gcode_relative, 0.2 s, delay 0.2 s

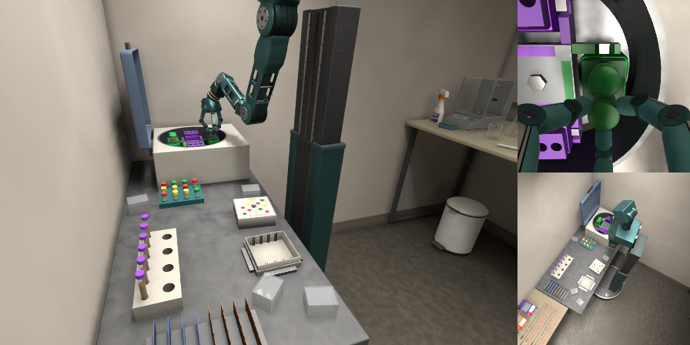R 196 -414 212, -1 0 -100, -82 58 1, 28, tips 0 -22 152, 19 11 152, -19 11 152. Base. Camera 526 893 610, -37 -83 -42, -92 40 3

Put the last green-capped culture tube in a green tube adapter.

G91 G1 X0.2 Y-0.1 Z-2.1 A0.0 B0.0 C0.0 S13.5
M100 (thumb) 0.0 -3.6 1.4
M100 (index) 4.5 1.9 1.8
M100 (middle) -5.8 2.6 2.9
